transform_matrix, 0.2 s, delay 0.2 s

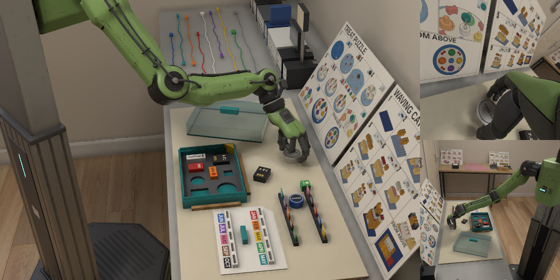R 426 -558 853, 0 0 -100, 2 -100 0, 62, tips 15 8 125, 24 85 126, 6 85 126, -10 40 66. Base. Camera -569 -1453 1789, 51 66 -55, 77 -64 -5
matrix: 1.000 0.016 0.000 0.426 0.016 -1.000 0.001 -0.558 0.000 -0.001 -1.000 0.853; gripper: 0.062; thumb: 0.015 0.008 0.125; index: 0.024 0.085 0.126; middle: 0.006 0.085 0.126; ring: -0.010 0.040 0.066
base: 0.000 0.000 0.000

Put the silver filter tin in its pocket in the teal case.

matrix: 1.000 0.016 -0.001 0.426 0.016 -1.000 0.000 -0.558 -0.001 0.000 -1.000 0.851; gripper: 0.063; index: 0.024 0.086 0.126; middle: 0.006 0.086 0.126
